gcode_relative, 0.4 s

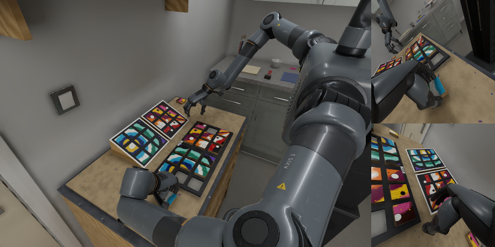R 537 -156 82, 1 1 -100, 76 65 1, 62, tips 16 8 124, 27 86 125, 6 86 125, -13 40 66. L 405 322 39, 1 0 -100, 8 100 0, 45, tips 17 -15 123, 26 -78 124, 6 -77 125, -13 -40 64. Base. Camera 186 631 645, 37 -71 -60, -88 -48 3

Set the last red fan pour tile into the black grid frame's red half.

T1 G91 G1 X38.7 Y-53.3 Z0.7 A0.2 B0.2 C-12.2 S61.9
T2 G91 G1 X-1.9 Y-3.3 Z36.1 A0.1 B-0.1 C-6.3 S30.6
T2 M100 (ring) -0.1 0.0 -2.6
